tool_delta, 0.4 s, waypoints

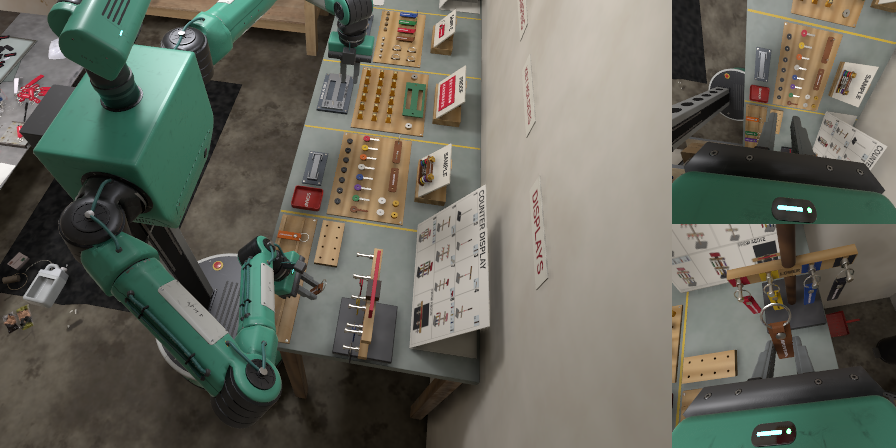R -53 1129 481, 62 78 -11, -17 0 -99, 26. L 44 838 977, -1 100 0, 99 1 -17, 21. Base. Camera 1299, 1 85 52, 100 -1 0

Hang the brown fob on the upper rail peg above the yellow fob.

R582490500500554500474 L500500500500500500500 B500500500
